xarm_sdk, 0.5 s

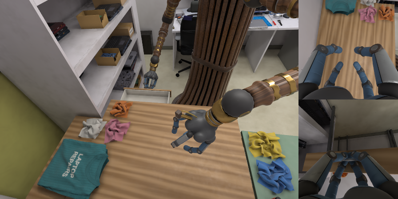R 423 -295 705, 67 30 -68, 15 84 52, 0, tips 0 -11 178, 9 -2 177, 3 6 177, -9 0 178. L 759 364 1099, 35 -39 -85, -13 -92 38, 59, tips 0 39 179, 40 0 179, 0 -39 179, -40 0 179. Base. Camera 1010 542 1699, -38 -55 -74, -74 66 -11
right.set_servo_cartesian([423.5, -294.5, 704.5, 142.4, 31.2, 147.9])
right.set_gripper_position(0)
right.move_thumb(0.0, -11.4, 177.9)
right.move_index(9.0, -1.5, 177.3)
right.move_middle(3.3, 6.2, 176.8)
right.move_ring(-9.1, 0.5, 178.0)
left.set_servo_cartesian([759.4, 364.3, 1099.4, 156.1, -22.0, 1.6])
left.set_gripper_position(258)
left.move_thumb(0.0, 39.5, 178.8)
left.move_index(39.7, 0.1, 179.2)
left.move_middle(-0.2, -39.5, 178.8)
left.move_ring(-39.6, -0.3, 179.2)
base.move(0.0, 0.0, 0.0)

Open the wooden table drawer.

right.set_servo_cartesian([409.0, -302.2, 708.9, 142.4, 30.6, 147.4])
right.move_thumb(0.0, 11.6, 161.8)
right.move_index(-23.4, -0.5, 152.9)
right.move_middle(-0.2, -25.0, 152.1)
right.move_ring(24.3, -0.3, 151.5)
left.set_servo_cartesian([759.0, 364.5, 1099.7, 156.1, -22.0, 1.7])
left.set_gripper_position(259)
left.move_index(39.8, 0.1, 179.1)
left.move_middle(-0.2, -39.6, 178.7)
left.move_ring(-39.7, -0.3, 179.1)
base.move(-0.2, 0.1, 0.0)
